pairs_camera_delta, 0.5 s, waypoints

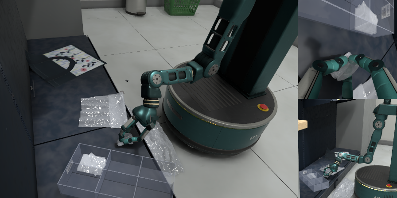R -90 149 766, -66 74 14, -72 -67 16, 6, tips 0 -8 153, 10 6 153, -13 7 154. Camera 815, 11 -76 -64

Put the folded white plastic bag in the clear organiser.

position x=+6 y=-40 z=-45 rotation rx=-5.1 ry=+15.8 rz=+0.0 grip=-6 thumb thumb_x=+0 thumb_y=+7 thumb_z=-1 index index_x=-6 index_y=-4 index_z=-2 middle middle_x=+8 middle_y=-4 middle_z=-2
